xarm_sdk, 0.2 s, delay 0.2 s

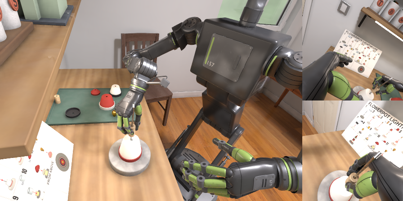R 484 -54 167, -2 25 -97, 99 11 1, 14, tips 15 30 124, 24 57 125, 6 62 125, -10 43 56, -22 42 51. L 475 200 306, -1 -93 -37, -100 1 0, 96, tips 15 12 123, 21 -106 124, 4 -106 125, -13 -107 122, -28 -104 102. Base. Camera 756 286 625, -57 -57 -59, -76 64 12
right.set_servo_cartesian([484.4, -53.6, 167.4, 179.6, -14.7, 96.5])
right.set_gripper_position(125)
right.move_thumb(14.9, 30.5, 124.1)
right.move_index(23.6, 57.0, 124.6)
right.move_middle(6.0, 62.0, 125.1)
right.move_ring(-10.0, 43.0, 56.0)
right.move_little(-21.8, 41.7, 51.1)
left.set_servo_cartesian([475.0, 199.9, 306.5, 179.3, -68.0, -89.8])
left.set_gripper_position(850)
left.move_thumb(15.1, 12.0, 123.1)
left.move_index(21.1, -105.7, 124.2)
left.move_middle(4.0, -106.2, 125.3)
left.move_ring(-12.5, -106.9, 121.5)
left.move_little(-28.1, -104.4, 102.2)
base.move(0.0, 0.0, 0.0)

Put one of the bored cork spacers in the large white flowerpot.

right.set_servo_cartesian([483.1, -52.9, 136.3, 179.6, -14.6, 96.5])
right.set_gripper_position(3)
right.move_thumb(15.5, 44.3, 120.1)
right.move_index(22.8, 54.5, 123.6)
right.move_middle(5.6, 50.3, 119.9)
right.move_ring(-10.1, 43.3, 55.8)
right.move_little(-21.2, 40.9, 51.3)
left.set_servo_cartesian([474.9, 199.8, 306.8, 179.3, -67.9, -89.9])
base.move(0.1, -0.1, 0.0)
